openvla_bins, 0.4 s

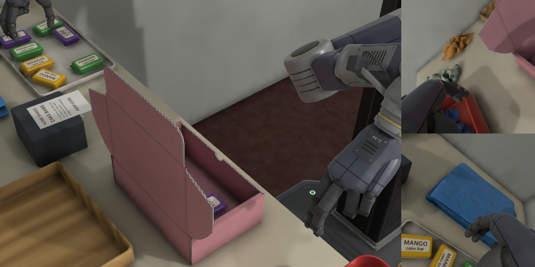R -388 -242 1370, 1 75 66, -81 39 -43, 74, tips 15 2 124, 24 91 125, 7 91 125, -10 40 66, -21 39 60. L 209 106 874, 0 74 67, 79 -41 45, 96, tips 15 12 123, 23 -106 124, 6 -106 125, -10 -40 66, -22 -39 60. Base. Camera 846, 0 -74 -67

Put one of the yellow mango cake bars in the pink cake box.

127 128 130 129 127 128 196 128 128 128 128 128 128 128 128 128 128 128 128 128 128 128 128 128 128 128 128 128 255 128 128 128 128 128 128 128 128 128 128 128 128 128 128 128 128 128 128
